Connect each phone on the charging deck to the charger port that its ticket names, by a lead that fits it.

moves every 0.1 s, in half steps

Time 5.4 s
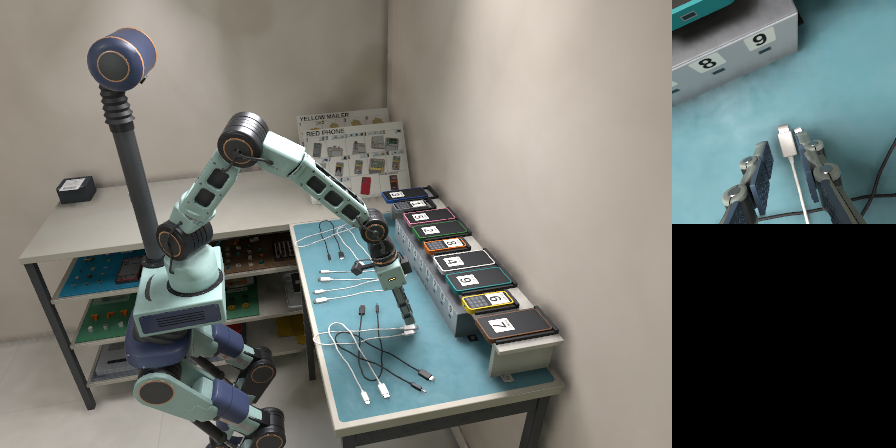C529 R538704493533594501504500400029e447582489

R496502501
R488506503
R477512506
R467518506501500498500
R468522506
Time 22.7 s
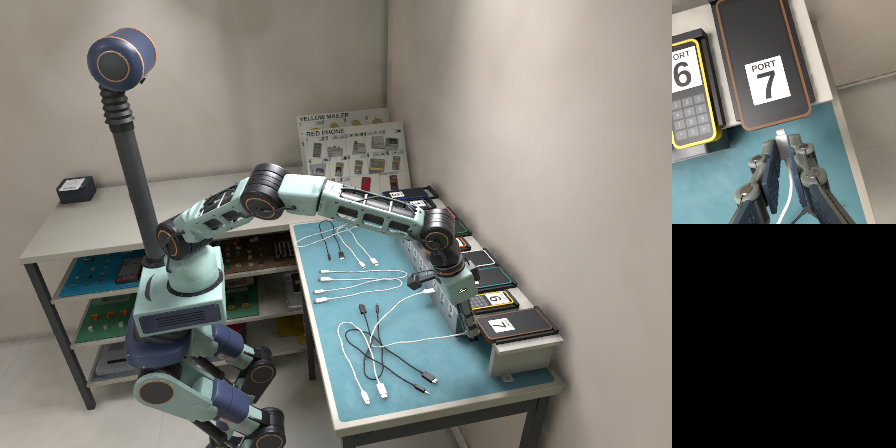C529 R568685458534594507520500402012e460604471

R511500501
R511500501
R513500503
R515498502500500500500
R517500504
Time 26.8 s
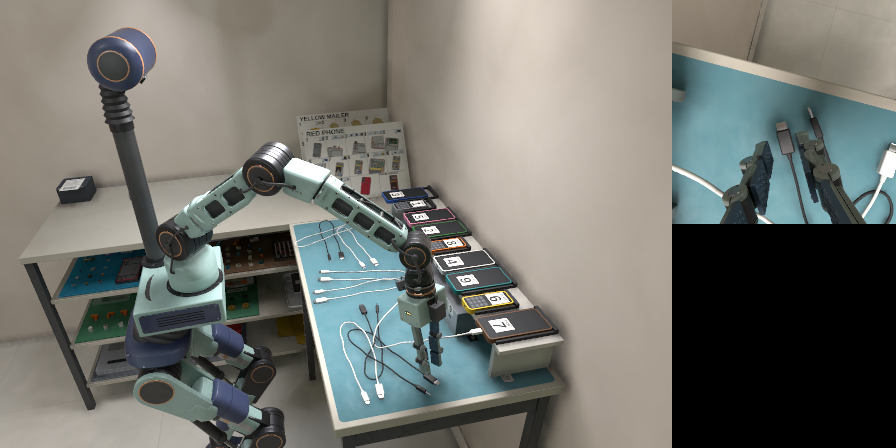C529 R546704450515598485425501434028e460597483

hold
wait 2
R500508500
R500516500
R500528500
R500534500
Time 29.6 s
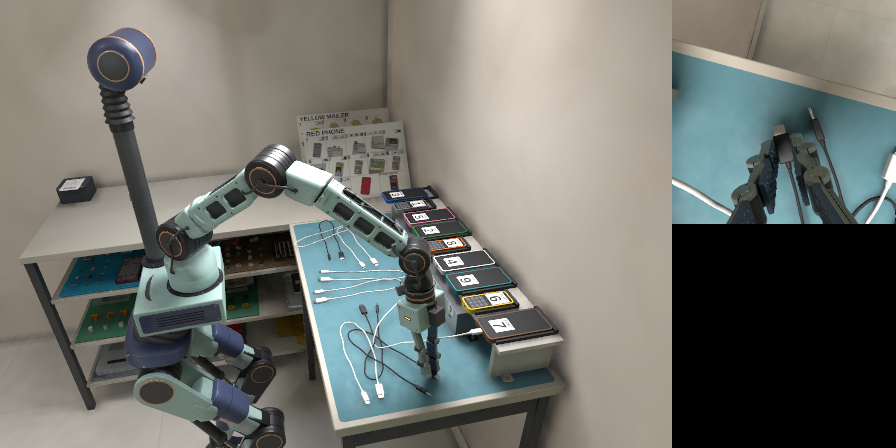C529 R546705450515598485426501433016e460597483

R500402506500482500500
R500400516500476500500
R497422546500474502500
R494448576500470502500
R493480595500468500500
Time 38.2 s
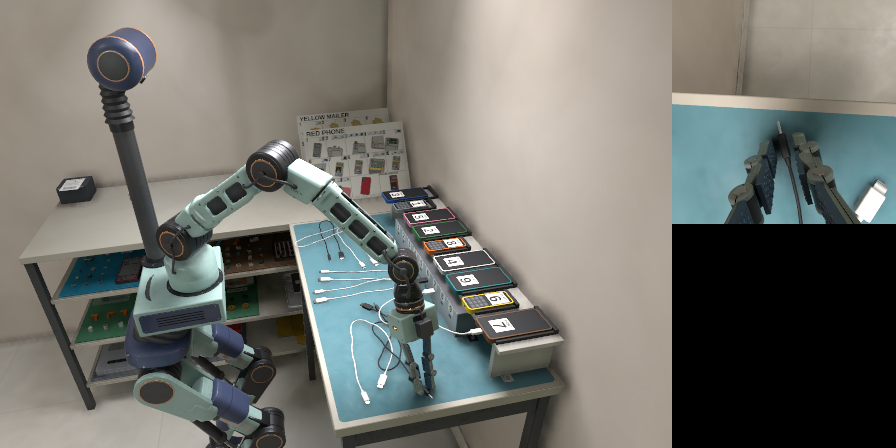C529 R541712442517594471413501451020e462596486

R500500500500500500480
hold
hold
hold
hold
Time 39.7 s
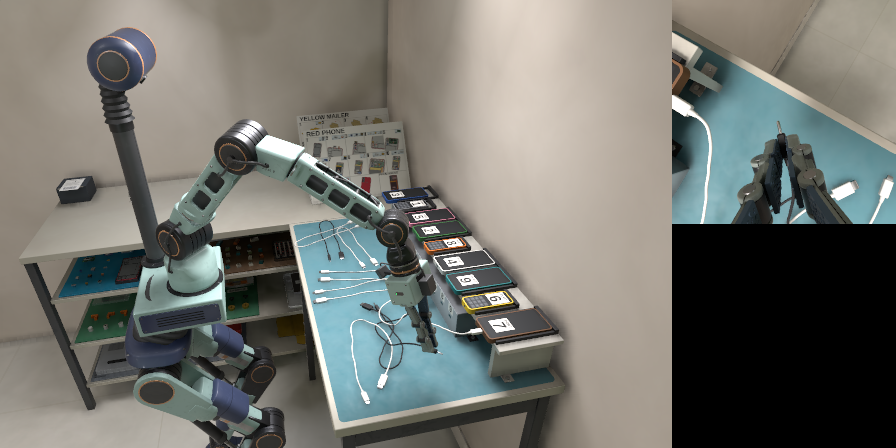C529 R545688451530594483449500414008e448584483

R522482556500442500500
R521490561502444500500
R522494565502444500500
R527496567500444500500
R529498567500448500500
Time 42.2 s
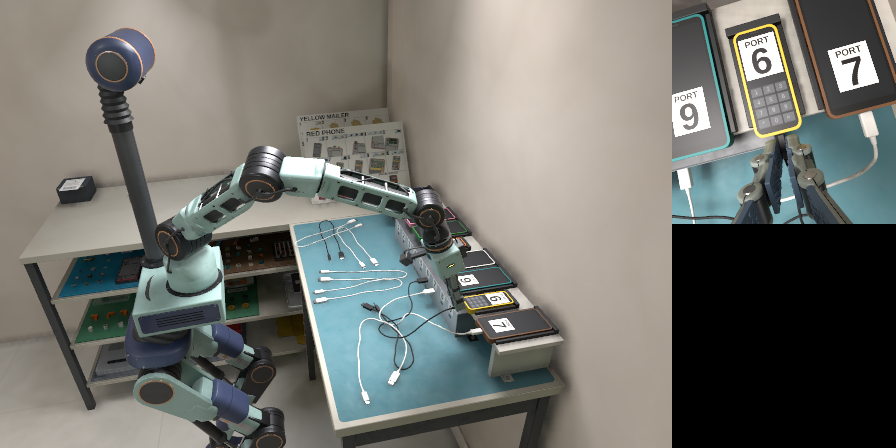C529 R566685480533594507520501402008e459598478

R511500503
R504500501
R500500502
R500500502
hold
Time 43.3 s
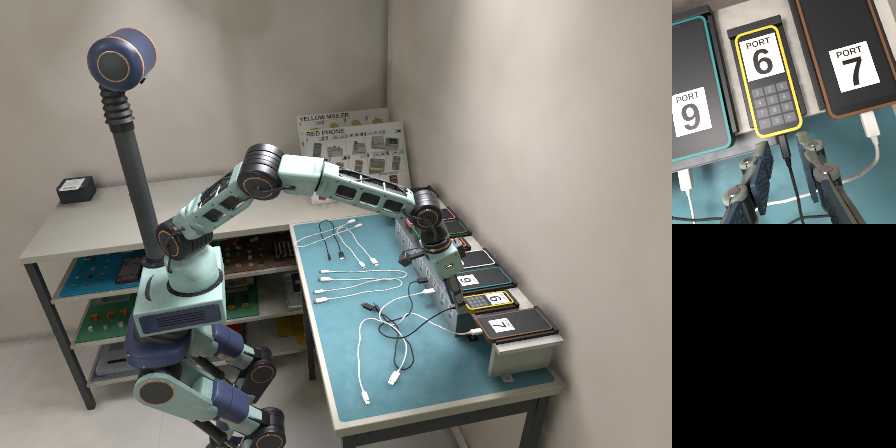C529 R566685480535594507520500402028e457596478

hold
R498492499
R493480498
R478466501500504500500
R455458511500510500500
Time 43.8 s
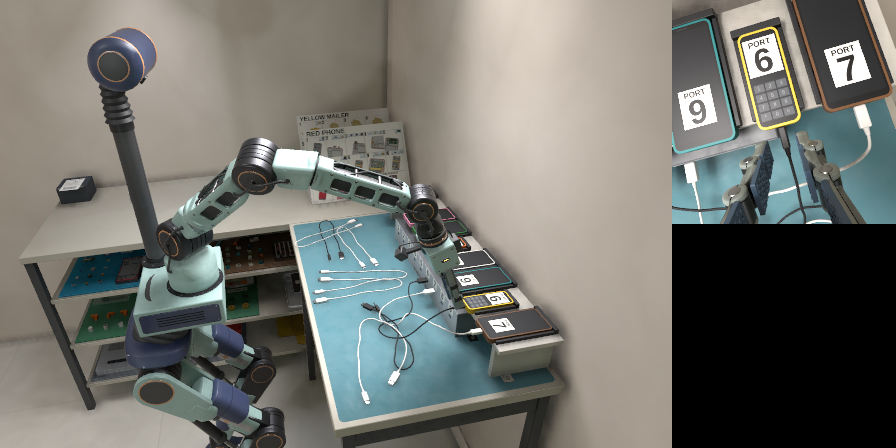C529 R563680481535593507517500402028e455593478

R440466523500524500500
R433488529500542500500
R436508534500552502500
R440516531500556502500
R444518530500560502500
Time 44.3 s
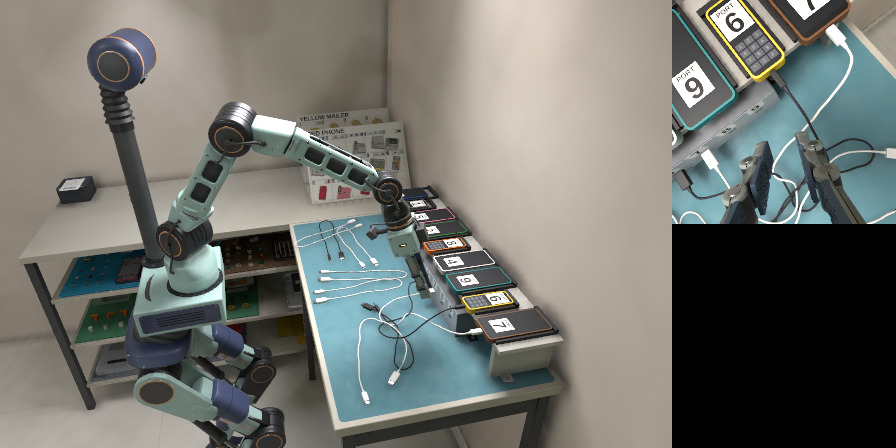C529 R545679489534594492474501403028e442578492

R446516530500562502500
R449516527500562502500
R449516527500564502500
R451514527500566500500e500496541
R451516527500566500500
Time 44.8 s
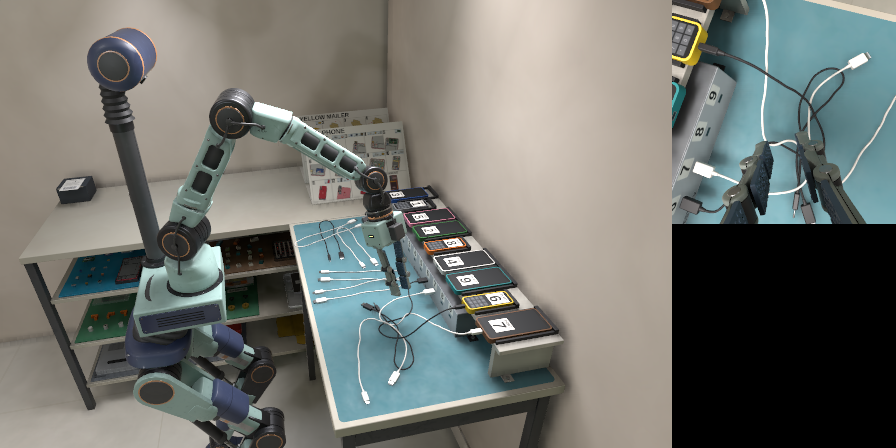C529 R531684496523594475424501435028e439573508

R452516524500566502500
R453516526500566502500
R453514526500566500500
R453514526500566500500
R453514526500564502500
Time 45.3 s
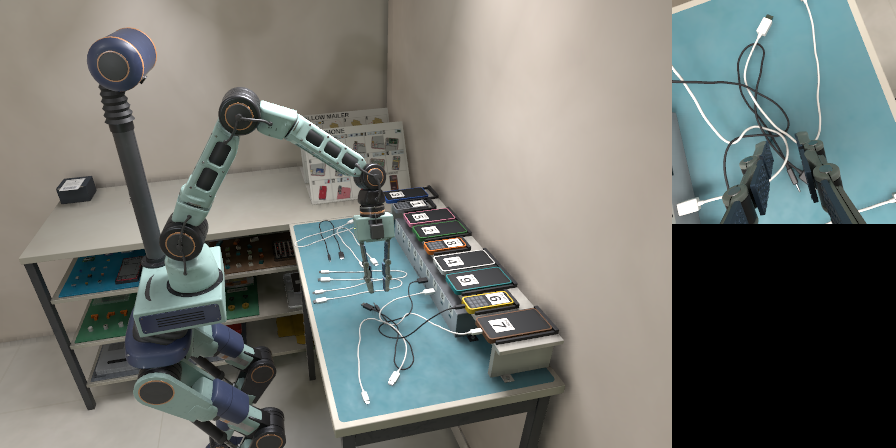C529 R518688503504594466400501491028e441575516

R453516526500564502500
R453516526500566500500
R453514528500564500500
R451514529500564500500
R449516529500564500500
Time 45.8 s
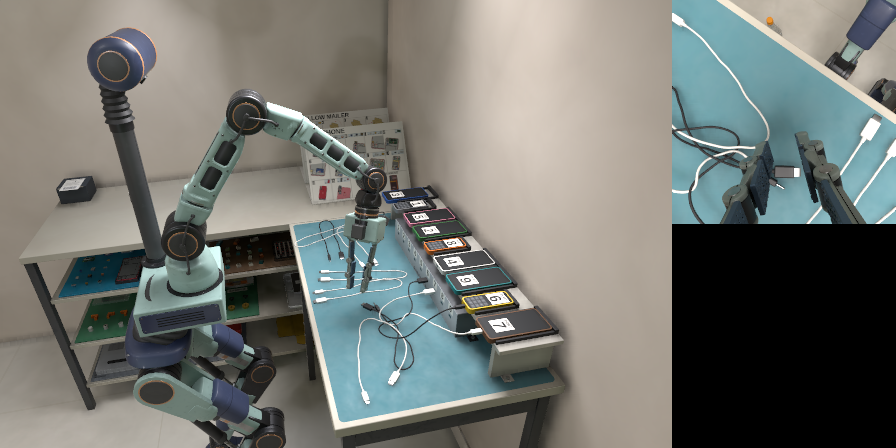C529 R505692511484594470413501550028e444577521

R448516529500562502500e504502501
R446516532500562502500
R444518532500562500500
R441520535500560500500
R441524535502554500500
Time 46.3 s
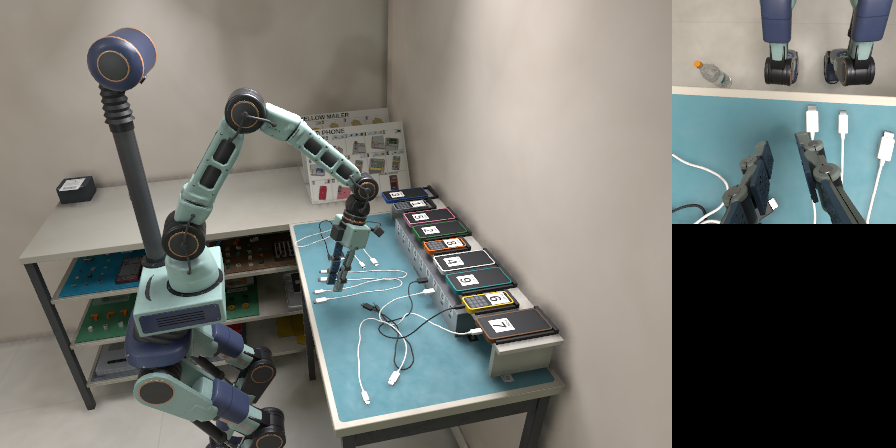C529 R489697520470594484454500589028e443576523

R443528535502548500500
R455530528500534500500
R475530514
R491524504500504502500
hold
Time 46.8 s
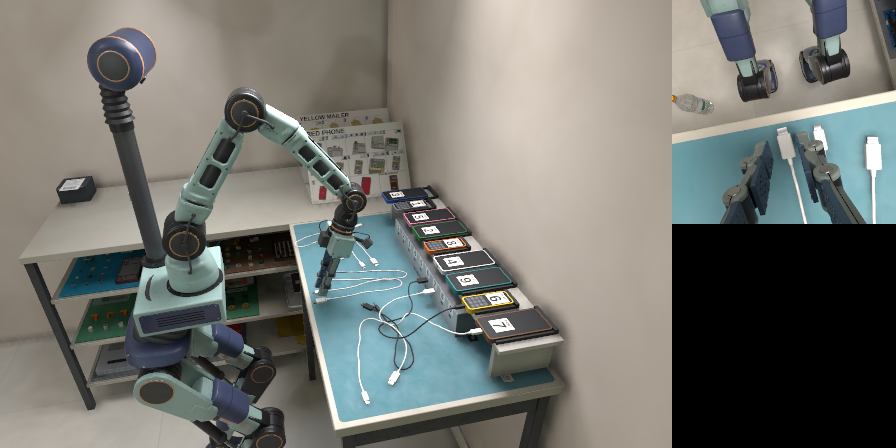C529 R481704524467594491474500597028e443576524

R500502500
R500500500
hold
R500504500
R500510500
R500520500
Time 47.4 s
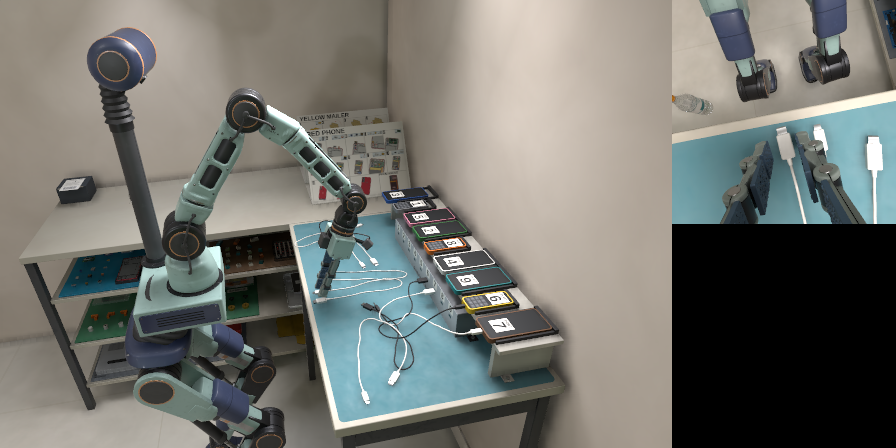C529 R481705524467594491474500597028e444577524

R500532500501498498500e515512517
R502532500e514514523
R500524500e511512520
R500514500e507508513
hold
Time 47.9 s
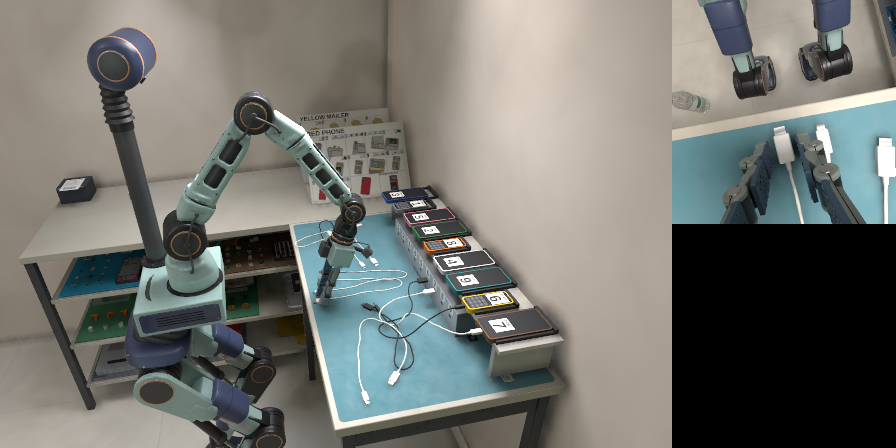C529 R481712524468594492473499596028e447579528

hold
hold
R500500500500500500472
hold
hold
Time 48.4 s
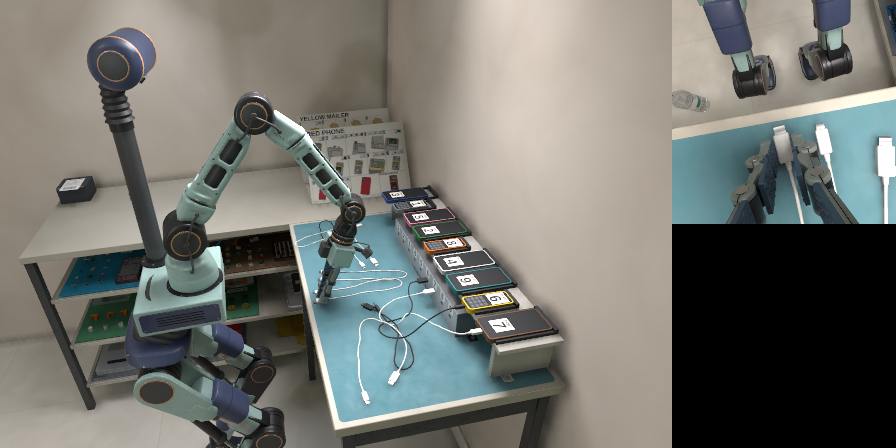C529 R481712524468594492473499596017e447579528

hold
hold
hold
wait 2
R500486500e489496507
R502470500500498500500e478490512
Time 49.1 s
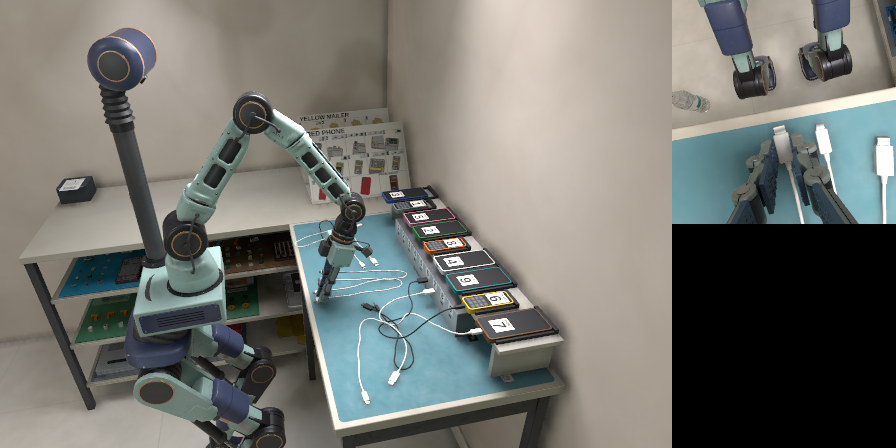C529 R481710524468594492473499596016e446579529

R509454504500484500500
R520446507500468500500
R535454510500454500500
R545470514498442500500
R549482515498436500500
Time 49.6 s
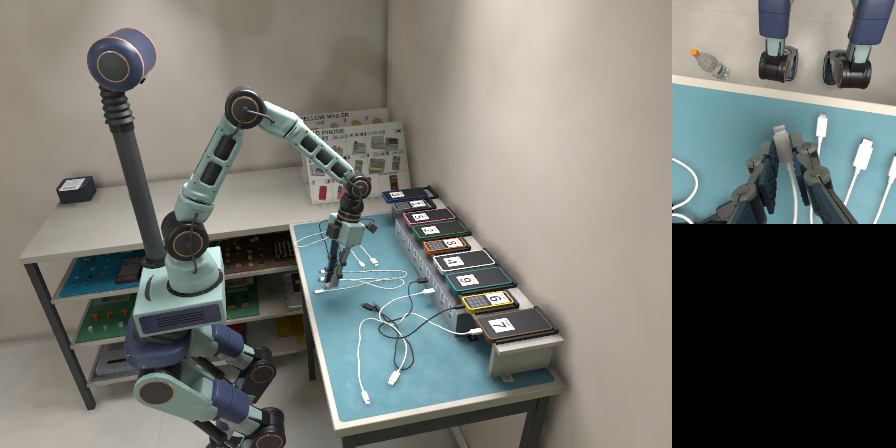C529 R489699527474594480438500578016e441577531

R547488515500436500500
R545492514500436500500
R545494514500434500500
R545494514500434500500
R542496512500434500500
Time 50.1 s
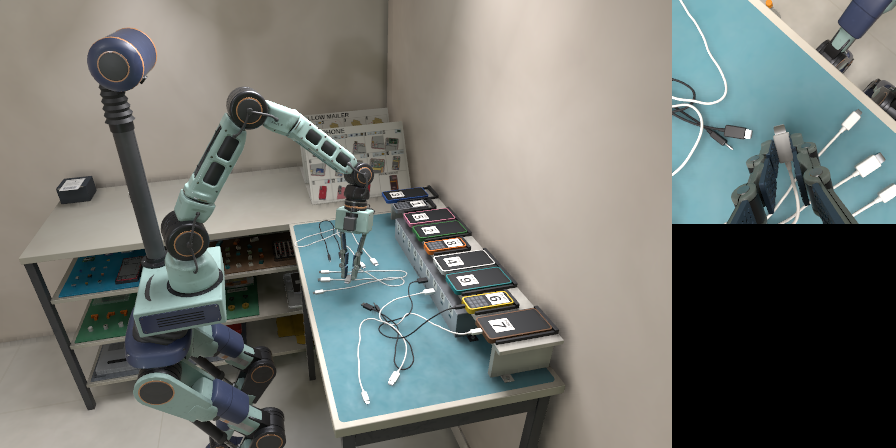C529 R502697531490594468404499527016e442578534

R540496513501432498500
R540494513501432498500
R540494513500434500500
R541496515500432500500
R541496515500432500500
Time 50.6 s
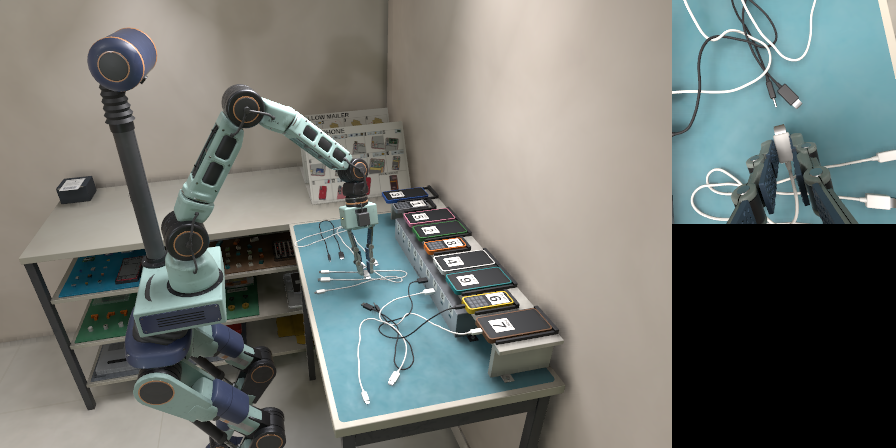C529 R513696535512594469407500463016e440576533

R540494513500434500500
R540494513500434500500
R541494515502432500500
R541496517502434500500e504494466
R543496516500434500500e511498462
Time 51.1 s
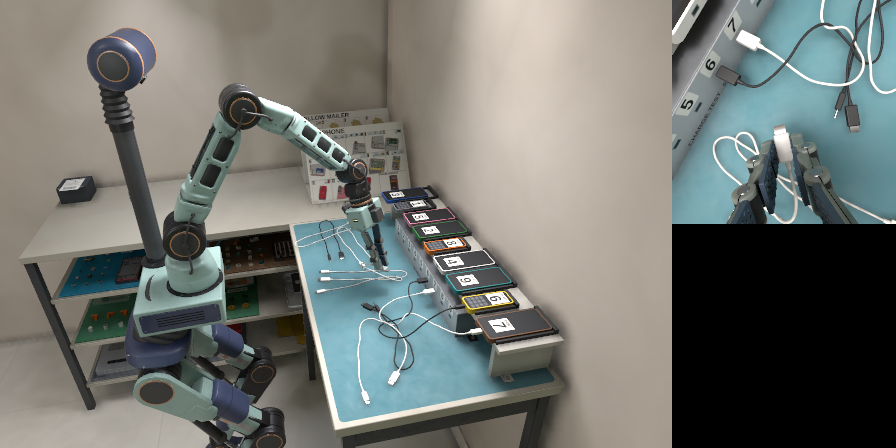C529 R524694539528594482447500415016e439575526

R545500516500434500500
R548504517502434500500
R548512517502434500500
R545522514500438498500
R544534512500446498500
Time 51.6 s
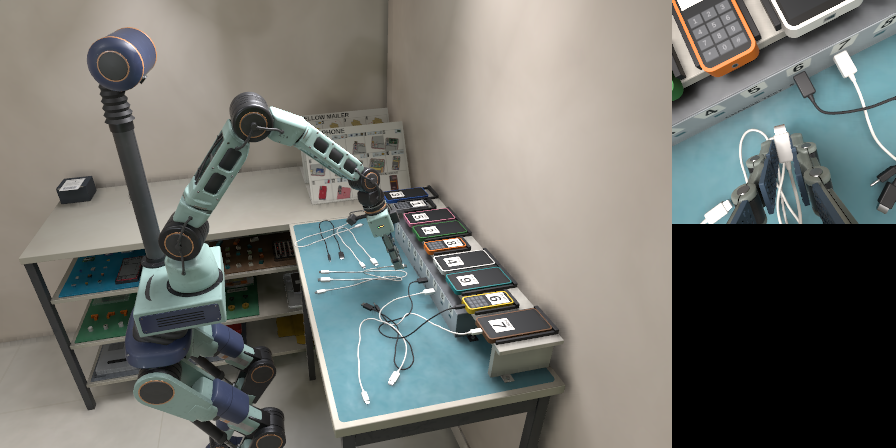C529 R537698543534594502504500400016e447578516

R542538510502456500500
R537528509502476500500
R531512507
R518504506
hold
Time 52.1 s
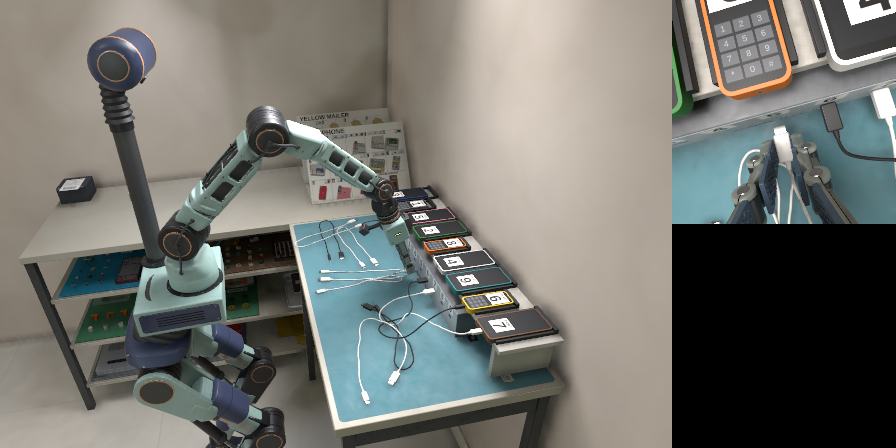C529 R545703545533594508519501402016e456585511

hold
hold
hold
R506498500500498500500
R511498501
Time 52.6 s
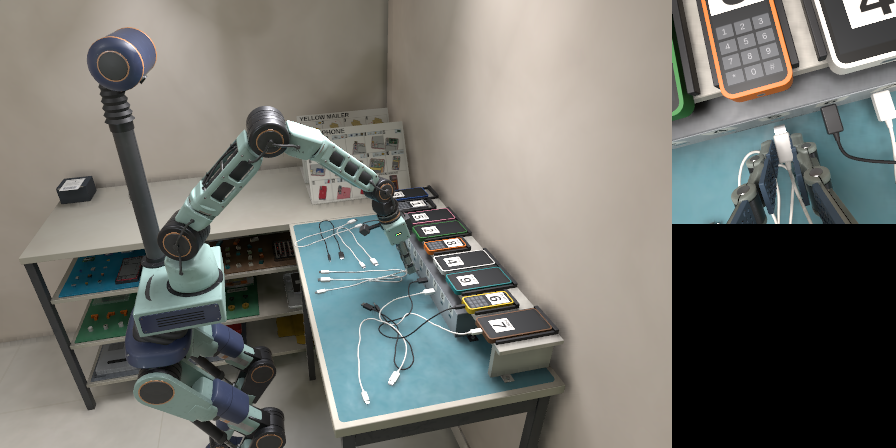C529 R546702545534594508520501402016e456586511

R513500503
R513500503
R513500503
R513500503
R515500502
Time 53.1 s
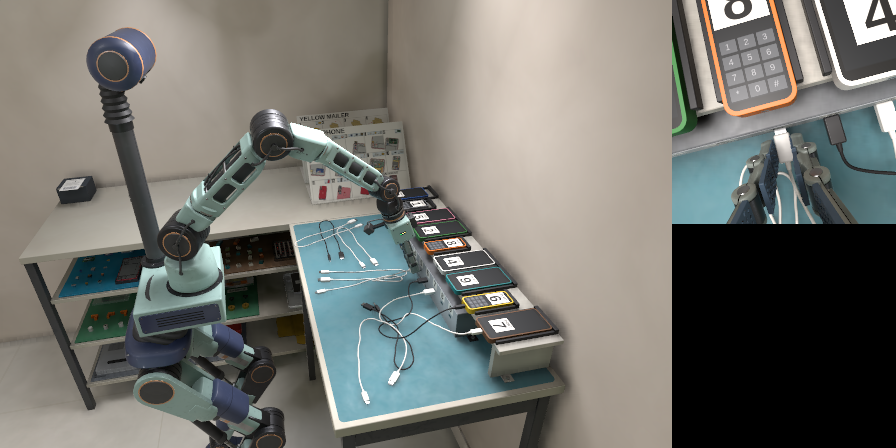C529 R548702546533594508520501402016e459588511

R517500504
R522500505
R524500504
R521500503
hold
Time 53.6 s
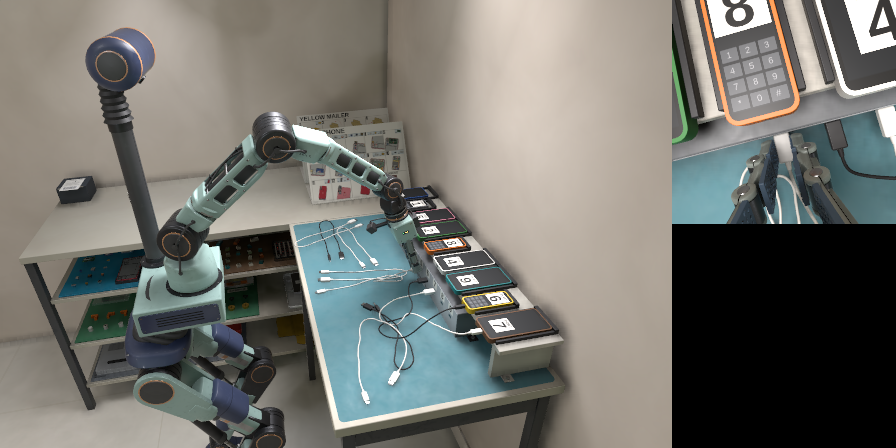C529 R549702546531595507520501402016e460589511

R513500503
R504500501
R500500500
R498500500
R498500500
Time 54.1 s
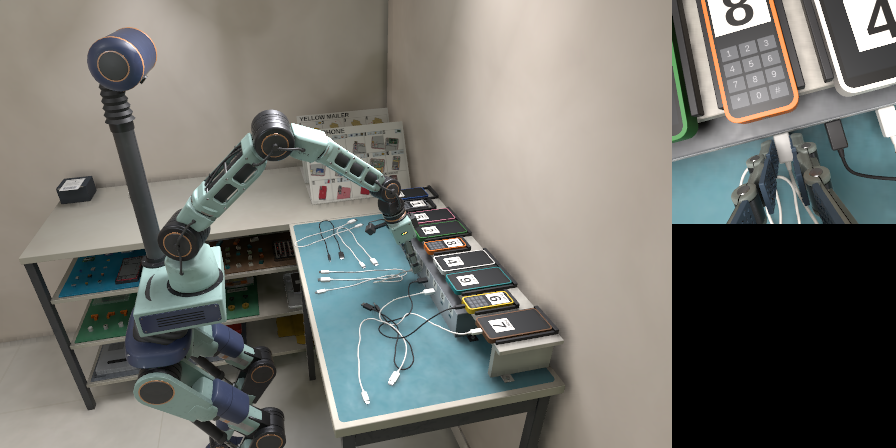C529 R549702546534594508520501402016e459588511

hold
hold
R498500500500500500512
hold
hold
hold
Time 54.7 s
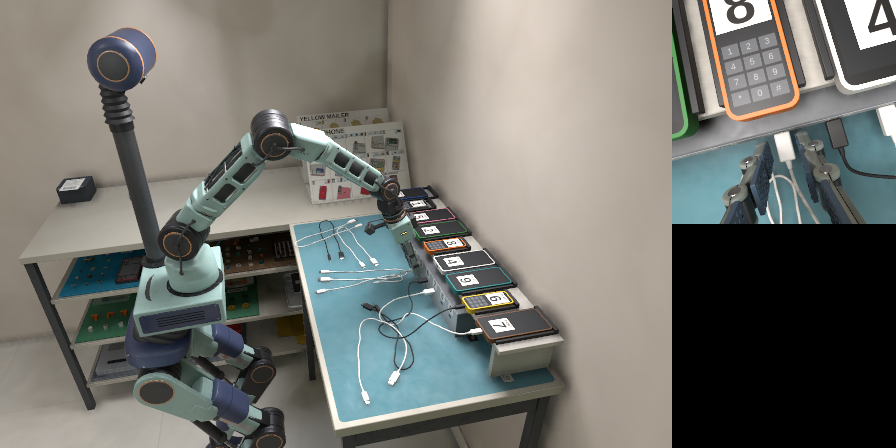C529 R549702546534594508520501402028e459588511

R498492499
R493478498
R483464490500494500500
R466456478500484500500
R457462467500466500500
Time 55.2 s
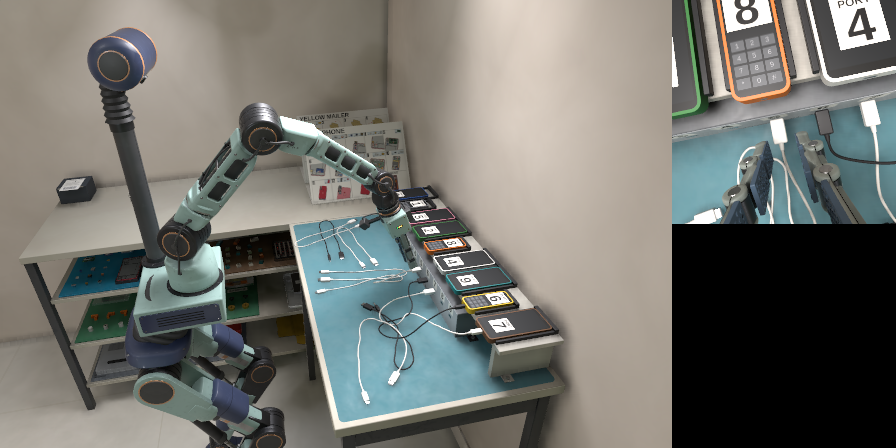C529 R544694543534594511529501404028e453583508

R458482465500448502500
R465498465499436504500e491512405
R468506469499430502500
R470506470500428502500
R471508474500428502500
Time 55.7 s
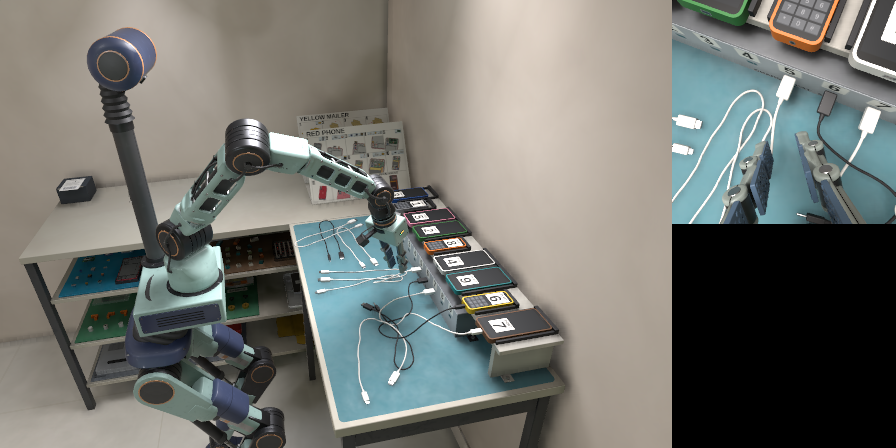C529 R534694534521594527579500439028e450585485

R473508474499428502500
R473508474498428500500
R473508474498428500500
R473508474498428500500
R470508472498428500500
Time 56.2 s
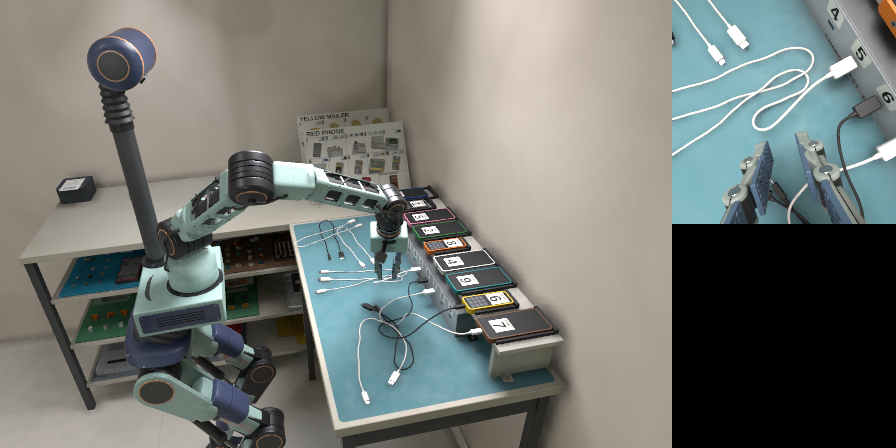C529 R527695526500595532600499502028e452596470

R470508472498428500500e515544469
R470510470498428500500
R467512467498430500500
R467512467500434500500
R465516465500440500500
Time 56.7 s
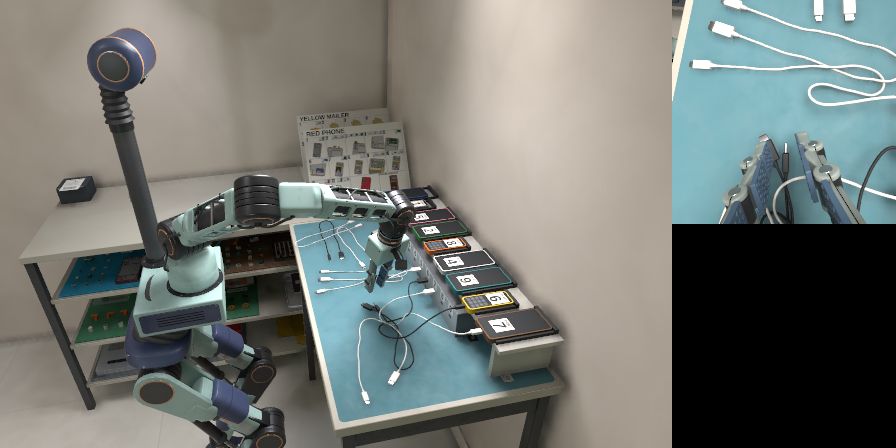C529 R518698518482595525578499562028e455606463

R472524470498456500500
R483528482498478500500
R492524494
R498512499
hold
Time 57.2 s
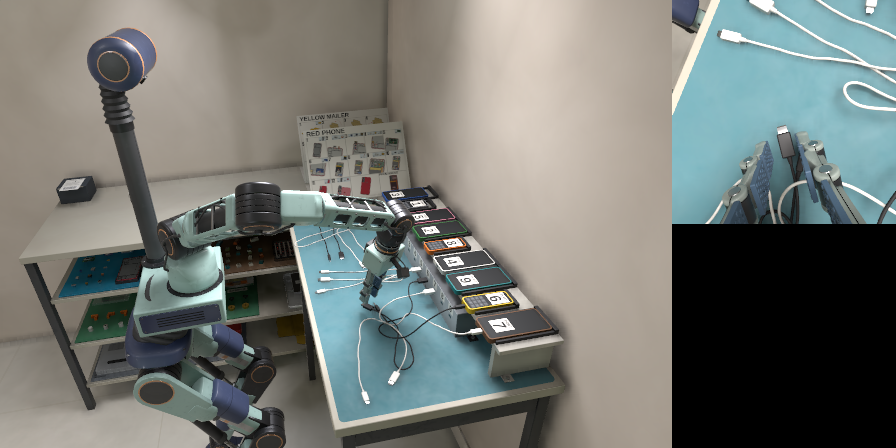C529 R515704514478595521568500573028e456608462

hold
R496504499500500500512
R489510499
R483520498500500498500
R483526498
R487522499
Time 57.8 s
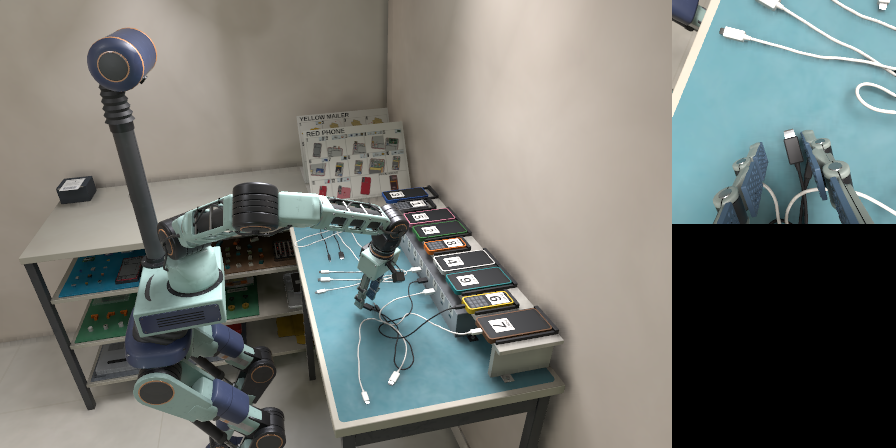C529 R512707514479596520568499573040e455608460

R496516499
R498508500
hold
hold
R502500500
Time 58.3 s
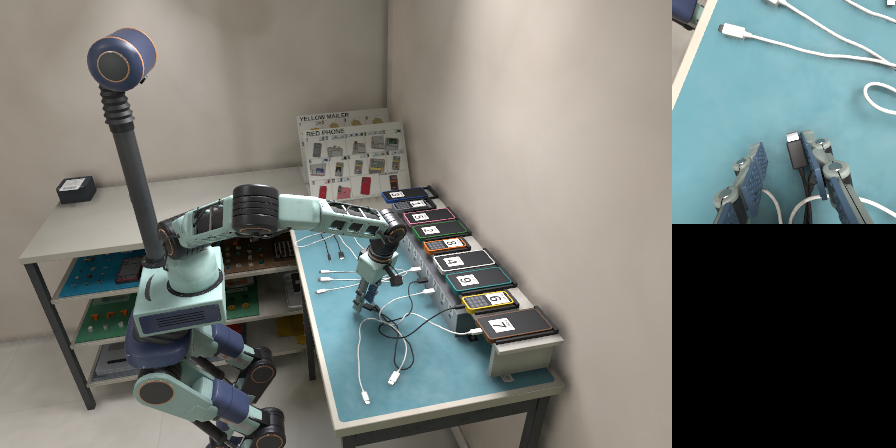C529 R511709514479596520568499573040e455609460

hold
R500504500
R500508500498500499500
R502510501
R505508503500500500500
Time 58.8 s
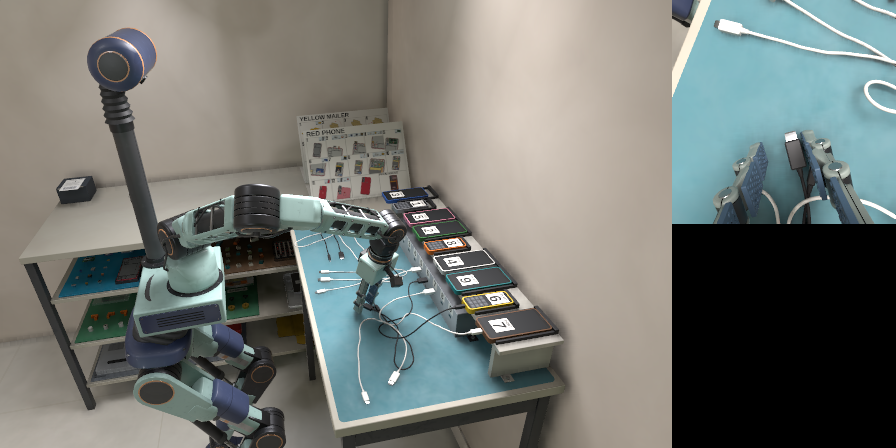C529 R511711514480596520568499573040e455609460

R505506505
R508502506
R508500508
R508500506
R508500506
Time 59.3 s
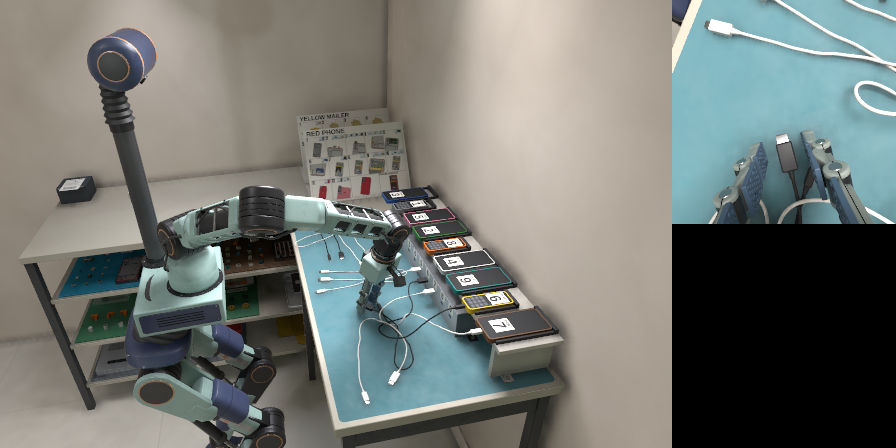C529 R513712516479596520568499573040e457611461

R508500506
R510500506
R509500504
R509500502e506510499
R507500496
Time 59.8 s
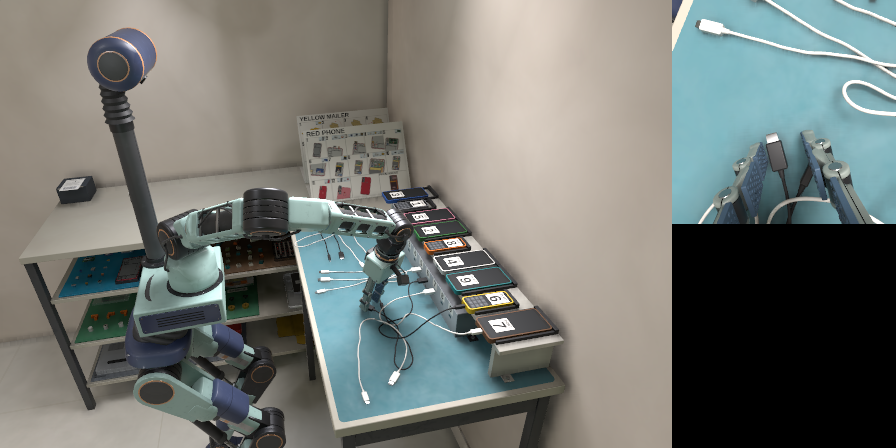C529 R516712517479596520568499573040e459612462

R506500492
R504500491
R500500490
R496500491
R497500495
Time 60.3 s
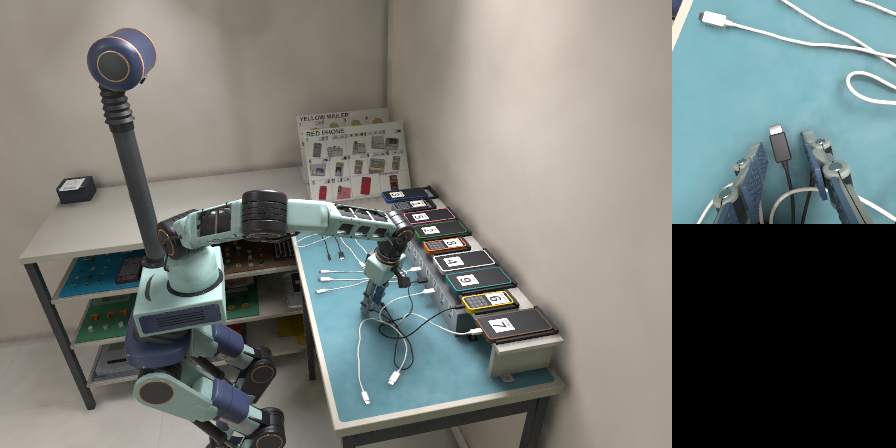C529 R516712514479596520568499573040e459613461

hold
hold
R500500500500500500460
hold
hold
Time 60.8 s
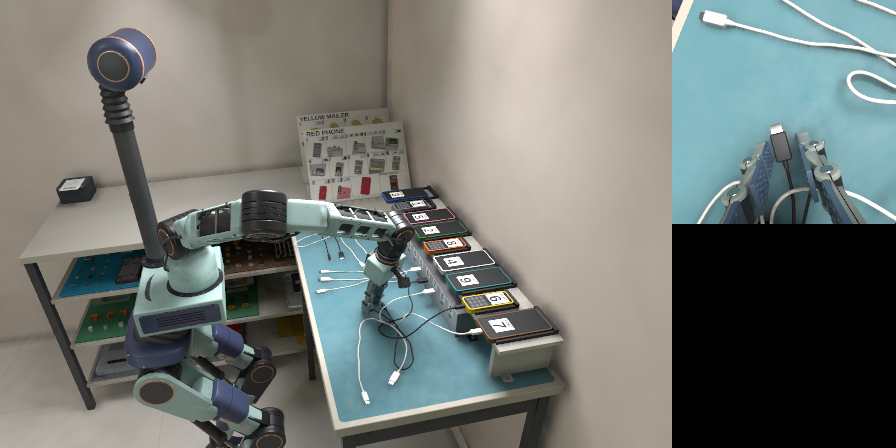C529 R516712514479596520568499573023e458612461

hold
hold
hold
hold
hold
R500486500
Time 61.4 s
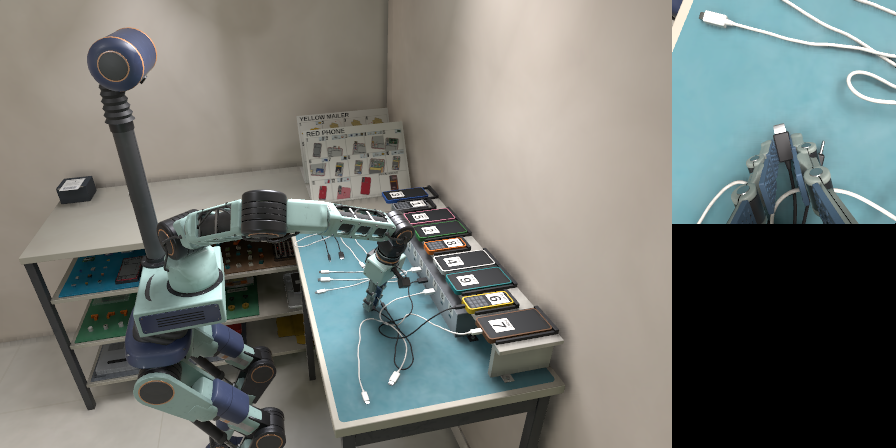C529 R516711514479596520568499573016e458612461

R502468500500502500500
R510452498500518500500
R519446495500536500500
R529454493500550500500
R537466491500562500500
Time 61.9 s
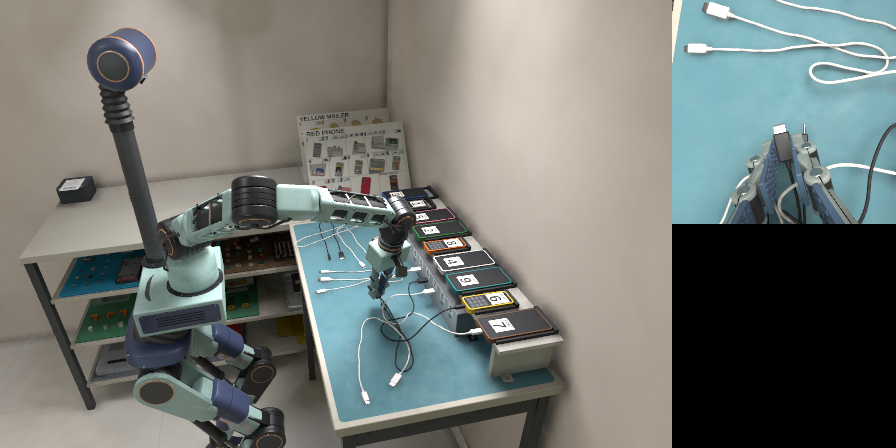C529 R521699513486596525587499550016e454605462

R539476490500568500500
R540482488502570500500e482478500
R540486488502570500500e483478504
R540488486500570500500e484472512
R538488488500570500500e486468520
